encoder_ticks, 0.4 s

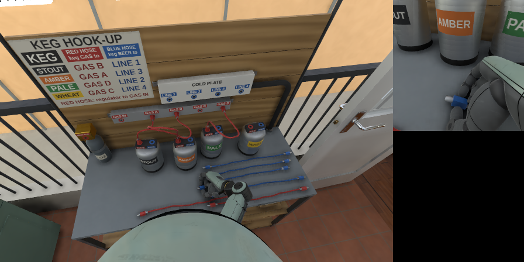R joints 36 2 76 50 -74 -45, 489 -64 -1, -7 54 -84, 99 12 0, 10, tips 22 35 129, 23 77 131, 8 52 89, -13 48 79. Torso joints 699. Base. Camera 105 -6 953, 63 -5 -78, -9 -100 0
2458,2070,2912,2613,1207,1540,10,22,35,129,23,77,131,8,52,89,-13,48,79,699,0,0,2048

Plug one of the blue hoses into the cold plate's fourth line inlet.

2459,2075,2895,2618,1210,1536,8,23,36,128,25,70,131,8,53,89,-13,48,79,698,0,0,2048
